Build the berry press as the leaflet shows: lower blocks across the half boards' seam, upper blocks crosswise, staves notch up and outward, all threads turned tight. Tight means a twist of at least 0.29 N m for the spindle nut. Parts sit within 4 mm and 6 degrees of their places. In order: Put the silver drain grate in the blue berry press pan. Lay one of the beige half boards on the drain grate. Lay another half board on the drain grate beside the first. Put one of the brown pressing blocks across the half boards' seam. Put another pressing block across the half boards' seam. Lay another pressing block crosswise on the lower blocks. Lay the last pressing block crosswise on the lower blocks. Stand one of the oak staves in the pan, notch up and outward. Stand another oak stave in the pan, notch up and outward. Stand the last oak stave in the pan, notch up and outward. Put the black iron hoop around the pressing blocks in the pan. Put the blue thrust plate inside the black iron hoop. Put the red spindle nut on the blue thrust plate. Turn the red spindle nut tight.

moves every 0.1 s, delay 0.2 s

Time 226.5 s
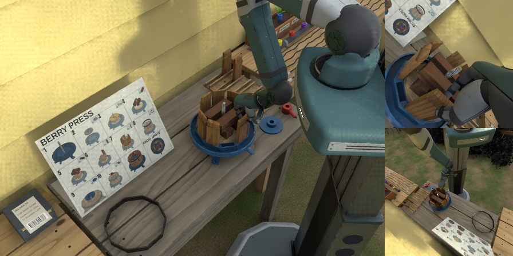C547 R542745493506599512430496572015t515525625i515568625m506543567e536617506

Ri500499500
R500495500
R499487499500500500500m500501502
R499481502
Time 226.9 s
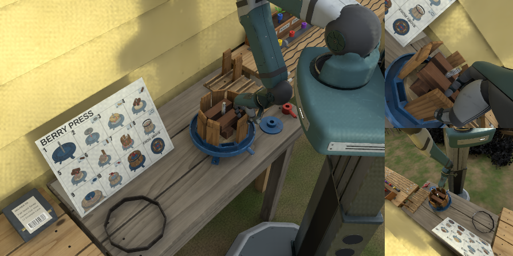C547 R542745493506599512430496572015t515526625i515568626m506543573e536616506

R499478510501500499500
R499481526502502498500
R499489544503503497500
R499496558504504496500
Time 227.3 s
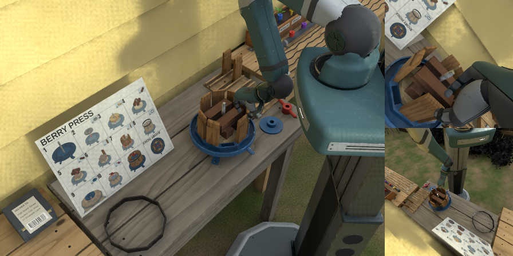C547 R542736498507599513431496572015t515526625i515568625m506544574e539606506

R500501565504503496500
R501503566504502495500
R501505566504501495500
R501506566504500495500
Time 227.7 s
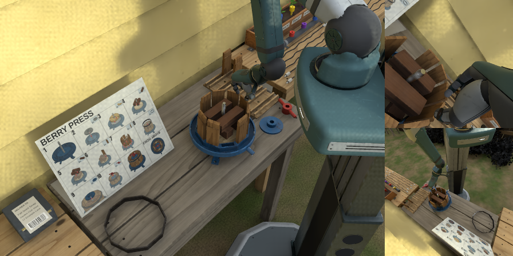C547 R542736523514597517434496575015t515526625i515568625m506544574e549598510

R501507566504500495500
R501508565504499495500
R501509565504499495500
R501510565504498495500
